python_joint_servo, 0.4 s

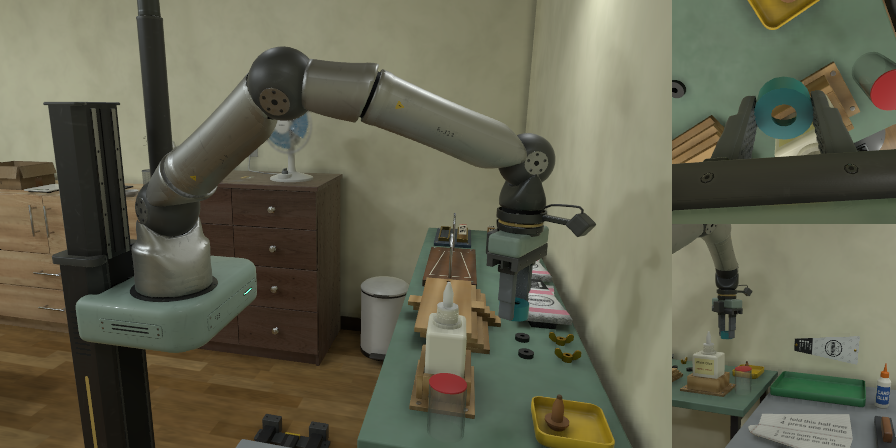R joints 29 52 43 74 -36 68 -136, 666 -58 168, 0 0 -100, -48 -88 0, 42. Torso joints 513. Camera 577 -810 466, -24 94 -23, 97 25 0
arm.servo_j([0.512, 0.899, 0.756, 1.290, -0.620, 1.184, -2.366])
arm.gripper.move(0.042)
torso.move(0.513)

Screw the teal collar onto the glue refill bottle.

arm.servo_j([0.683, 0.742, 0.939, 1.534, -0.631, 1.193, -2.695])
arm.gripper.move(0.032)
